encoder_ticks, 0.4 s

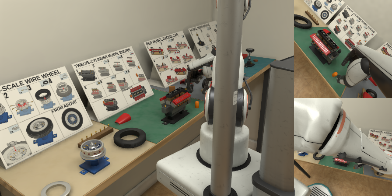R joints 52 29 97 27 72 -131, 511 -348 97, 3 3 -100, 84 54 4, 26, tips 21 33 177, 22 99 178, 9 62 106, -14 57 94, -30 55 84. Torso joints 527. Base. Camera -468 675 641, 75 -54 -38, -60 -80 -5
2645,2372,3152,2352,2862,562,26,21,33,177,22,99,178,9,62,106,-14,57,94,-30,55,84,527,0,0,2048

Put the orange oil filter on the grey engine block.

2644,2392,3158,2369,2831,547,26,21,33,177,21,99,178,9,62,106,-14,57,94,-30,55,84,527,0,0,2048
